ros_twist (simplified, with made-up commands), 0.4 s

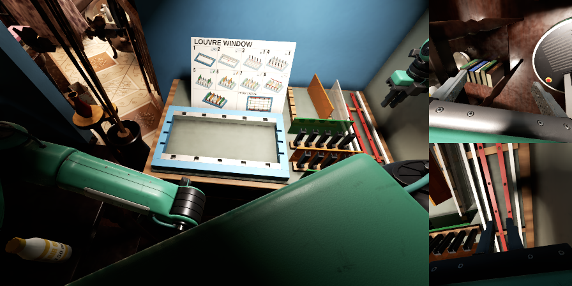R 352 -818 190, 0 1 -100, -49 -87 -1, 20. L 298 65 90, 16 46 -87, -66 -61 -44, 110. Base. Head -24 56. Camera 119 -32 712, 52 -22 -83, -40 -92 0

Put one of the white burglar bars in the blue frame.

right_twist: {linear: {x: -0.044, y: -0.092, z: -0.164}, angular: {x: -0.01, y: -0.01, z: 0.00}}
right_gripper: {position: 0.018}
left_twist: {linear: {x: 0.000, y: 0.000, z: 0.000}, angular: {x: 0.00, y: 0.00, z: 0.00}}
left_gripper: {position: 0.110}
cmd_vel: {linear: {x: 0.000, y: 0.000}, angular: {z: 0.000}}
head: {pan: 0.00, tilt: 0.00}
